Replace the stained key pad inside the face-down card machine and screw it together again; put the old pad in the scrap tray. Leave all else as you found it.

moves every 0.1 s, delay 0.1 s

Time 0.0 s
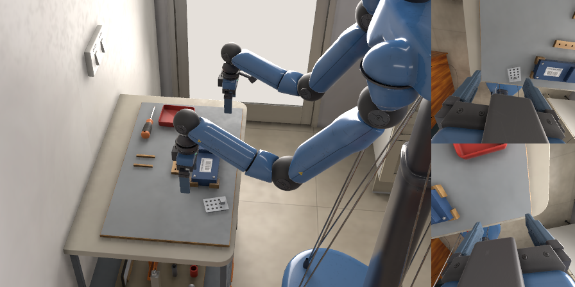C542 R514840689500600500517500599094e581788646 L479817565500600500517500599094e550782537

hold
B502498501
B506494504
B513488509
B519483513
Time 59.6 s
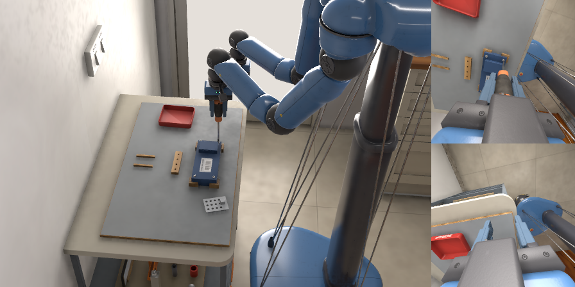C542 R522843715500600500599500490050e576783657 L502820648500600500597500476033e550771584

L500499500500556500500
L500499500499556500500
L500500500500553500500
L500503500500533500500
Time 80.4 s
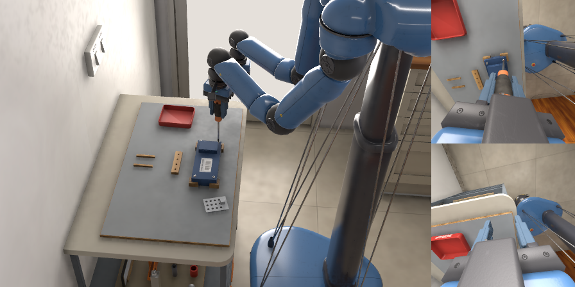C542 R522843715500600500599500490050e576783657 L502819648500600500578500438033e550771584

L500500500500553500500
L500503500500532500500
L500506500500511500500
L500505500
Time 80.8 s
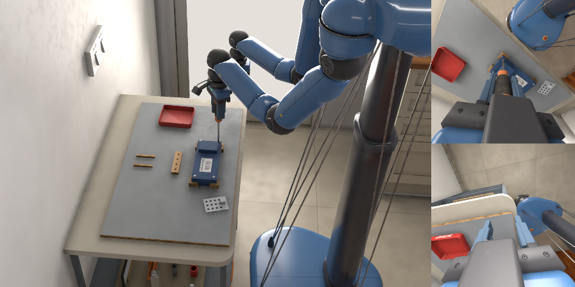C542 R522843715500600500599500490050e576783657 L502820648500600500538500407033e550771584

hold
hold
hold
L500502500500476500500
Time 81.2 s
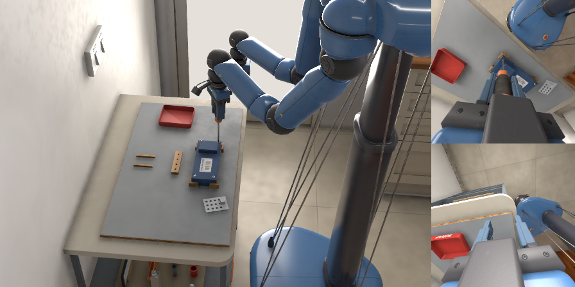C542 R522843715500600500599500490050e576783657 L502820648500600500537500407033e549771584

L500502499500452500500
L501502499500444500500
L501502499500443501500
L501502499500443500500
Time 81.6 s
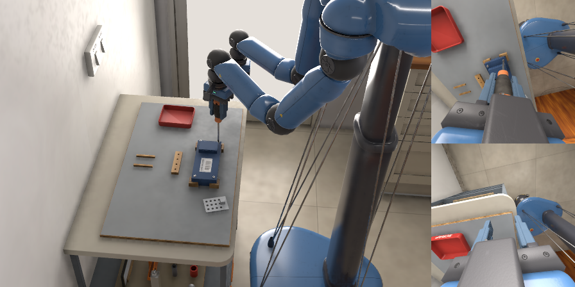C542 R522843715500600500599500490050e576783657 L502820648500600500592500460033e550771584

L500502499500443500500
L501502500500443500500
L501502500500442500500
L501502500500442500500
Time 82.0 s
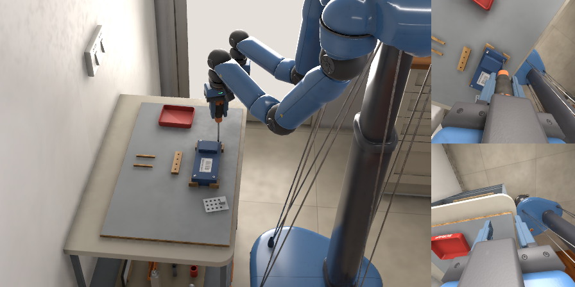C542 R522843715500600500599500490050e576783657 L503820648500600500590500544033e550771584

L500502500500443500500
L500502500500443500500
L501502500500443500500
L501502500500443500500
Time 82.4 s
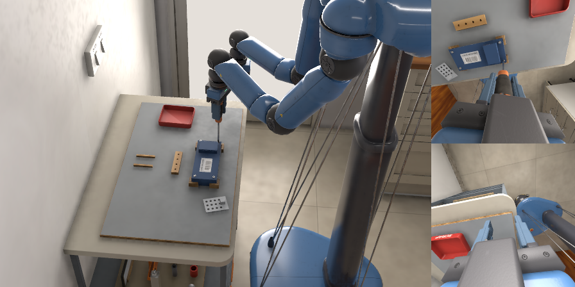C542 R522843715500600500599500490050e576783657 L503820648500600500525500597033e550771584

L500502500500443500500
L500502500500443500500
L500502500500443500500
L500502500500443501500
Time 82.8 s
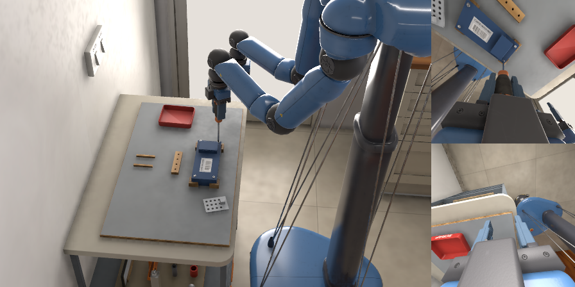C542 R522843715500600500599500490050e576783657 L503820648500600500443500582033e550771584

L500502500500443501500
L500502500500443500500
L500502500500443500500
L500502499500443500500
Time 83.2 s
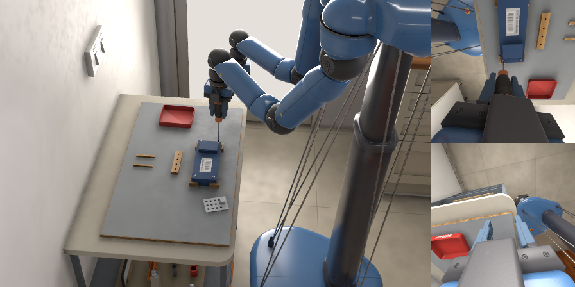C542 R522843715500600500599500490050e576783657 L503820648500600500401500511033e550771584

L499502499500446500500
L500502499500466500500
L500502500
hold
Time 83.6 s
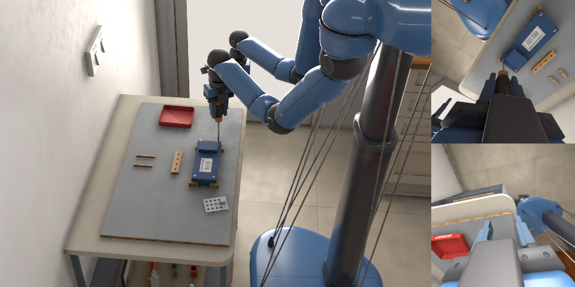C542 R522843715500600500599500490050e576783657 L503820648500600500408500461033e550771584

L500502500500499500500
hold
L500501499
L500497499
L500491499500503500500
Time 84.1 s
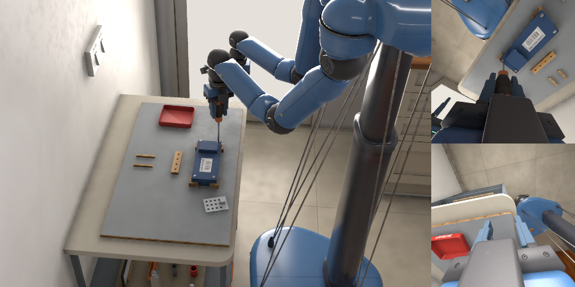C542 R522843715500600500599500490050e576783657 L503819648500600500408500461033e550771584

L501486499500523500500
L501485498500543500500
L501490495500551500500
L500496493500553500500
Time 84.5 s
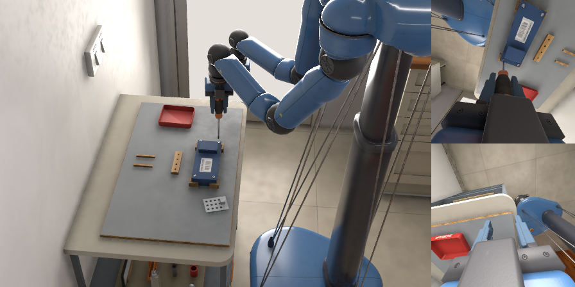C542 R522843715500600500599500490050e576783657 L503814647500600500403500524033e550771584

L500499490500552500500
L500500488500552500500
L499500486500552500500
L499500484499551500500
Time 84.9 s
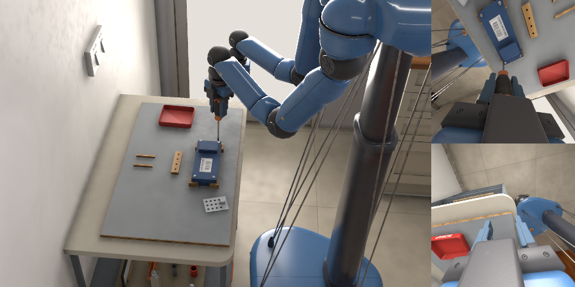C542 R522843715500600500599500490050e576783657 L502814642500600501441500581033e551773580

L500500482499550500500
L499500481500551500500
L499500479500551500500
L498499478500550500500
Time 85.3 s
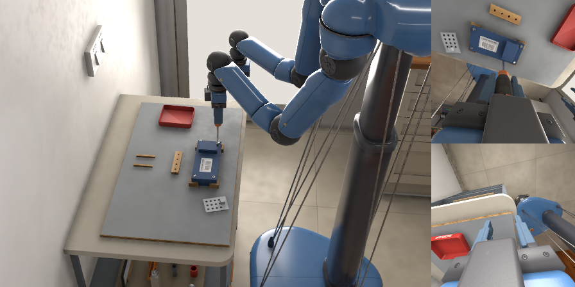C542 R522843715500600500599500490050e576783657 L502814633500600500515500599033e553776575

L498500477499549500500
L498500478499549500500
L499500478500549500500
L498499477500549500500
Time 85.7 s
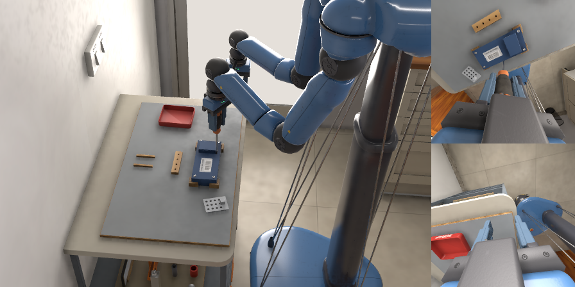C542 R522843715500600500599500490050e576783657 L501814623500600500579500562033e555778569

L498500478500549500500
L498500479500550500500
L499499480500549501500
L499500481500549501500
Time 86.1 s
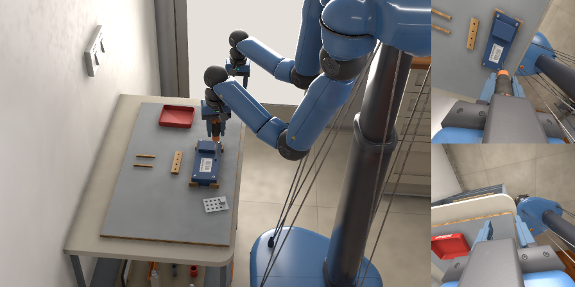C542 R522843715500600500599500490050e576783657 L500814614500600501600500491033e558780564

L499500482499550501500
L500499484499550501500
L500500486500550501500
L500500488500551501500
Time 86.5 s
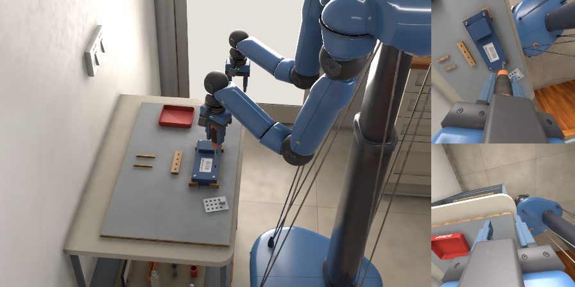C542 R522843715500600500599500490050e576783657 L500814607499600501565502424033e560781560

L499502490499552500500
L498503493499552500500
L499504497499553500500
L500504499499550500500
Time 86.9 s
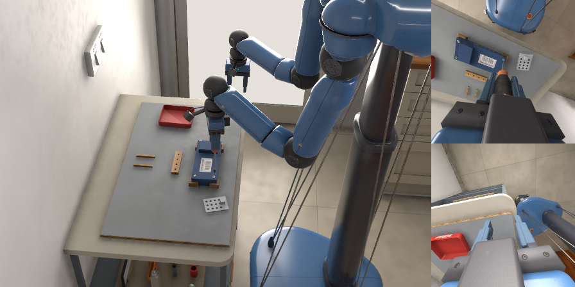C542 R522843715500600500599500490050e576783657 L499816603499600500491500400033e561781559

L500502499499531500500
L500501499500510500500
L500500500
hold
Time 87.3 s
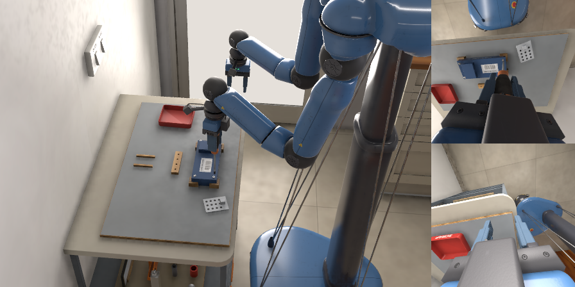C542 R522843715500600500599500490050e576783657 L499817603499600500465500407033e561781559

hold
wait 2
L498506501
L497511502
L498511501
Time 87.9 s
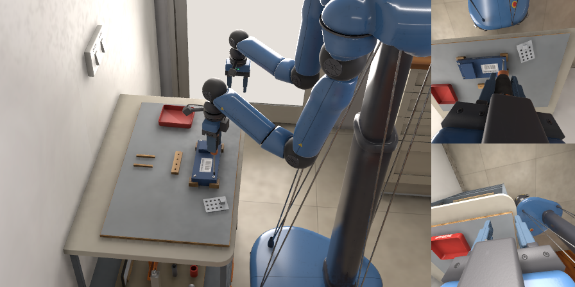C542 R522843715500600500599500490050e576783657 L498819604500600500465500406033e561781559

L499508500500499500500
L500504500500492500500
L500502500500485500500
L500502500500488500500
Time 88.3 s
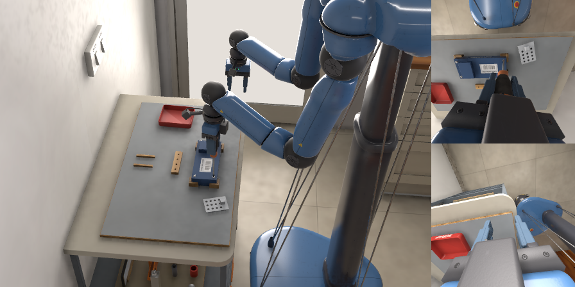C542 R522843715500600500599500490050e576783657 L498821604500600500478500402033e561781559

hold
hold
L500502499500476500500
L500502499500451500500
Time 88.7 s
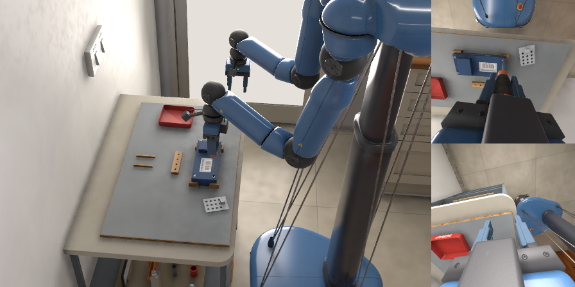C542 R522843715500600500599500490050e576783657 L498821604500600500505500400033e561781559

L500502499500443500500
L500502499500443500500
L501502499500443500500
L501502499500442500500
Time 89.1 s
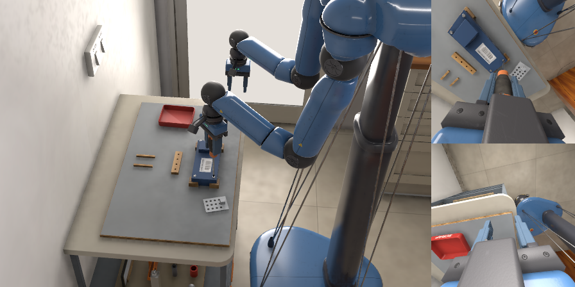C542 R522843715500600500599500490050e576783657 L498821603500600500572500431033e561781559

L501502500500442500500
L501502500500442500500
L501502500500442500500
L501502500501442500500
